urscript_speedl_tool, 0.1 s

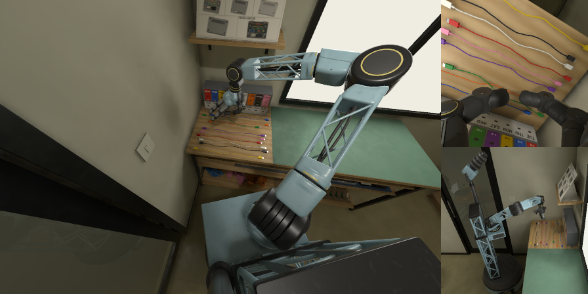R 68 624 687, -4 100 4, -97 -2 -23, 13, tips 0 -20 158, 30 125 157, 0 17 160, -30 125 157. Base. Camera 1623, 0 82 58, 100 0 0

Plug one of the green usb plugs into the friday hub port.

speedl(in_tool([-0.008, 0.038, 0.072, -0.10, 0.23, -0.24]), a=5)
rq_move(233)
set_thumb([0.000, 0.000, 0.000])
set_index([0.000, 0.000, 0.000])
set_middle([0.000, 0.000, 0.000])
set_ring([0.000, 0.000, 0.000])
set_base([0.000, 0.000, 0.00])
